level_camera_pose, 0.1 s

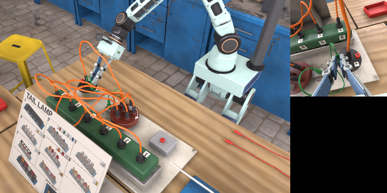R -204 775 942, -48 70 -54, -76 -2 65, 9. Base. Camera 905, 2 68 73, 100 -2 0
R449694485452570446424498565009 B500500500

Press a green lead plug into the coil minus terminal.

R449696486453570447424498565000
